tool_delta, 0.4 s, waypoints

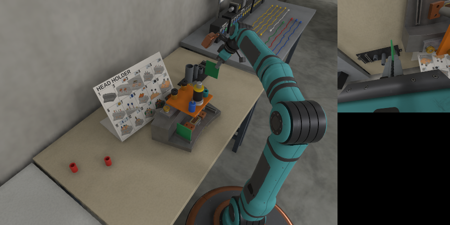R 263 719 1039, -29 93 21, -59 0 -81, 4. Base. Camera 949, 0 72 70, 100 -1 0

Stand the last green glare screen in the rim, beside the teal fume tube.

R554607473499501500496 B500500500
